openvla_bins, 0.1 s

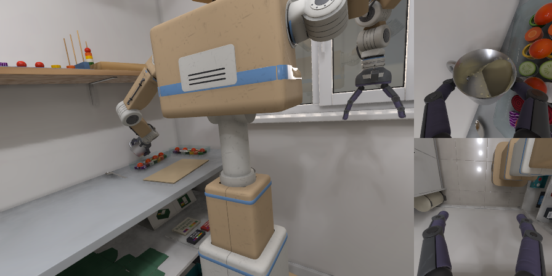R 540 -76 718, 11 98 18, -81 -1 58, 126, tips 0 -74 146, 0 74 147. L -435 70 1397, -53 41 74, 72 68 14, 81, tips 0 52 146, 0 -46 147. Base. Camera 381, -12 -98 -18

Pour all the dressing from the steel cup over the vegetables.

128 128 128 128 128 128 255 128 128 128 128 128 128 128 128 127 127 129 130 134 128 128 128 128 128 128 128 128 128
